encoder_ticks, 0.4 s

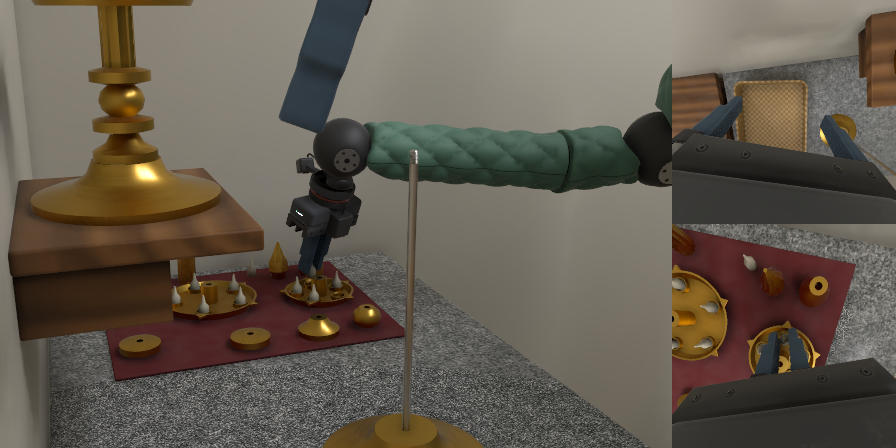R joints 2 28 4 92 12 -84 54, 672 -602 808, 19 -29 -94, -84 -55 0, 14. L joints 51 33 -51 109 42 -102 40, 803 141 1155, 35 5 -93, -19 -97 -13, 110. Torso joints 916. Base. Camera 876 545 1205, -20 -94 -27, -98 21 0
2074,2372,2090,3092,2185,1098,2667,14,2624,2427,1465,3283,2527,885,2507,110,916,0,0,2048

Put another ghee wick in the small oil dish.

2073,2368,2089,3085,2182,1107,2667,12,2624,2427,1465,3284,2527,885,2507,110,916,0,0,2048
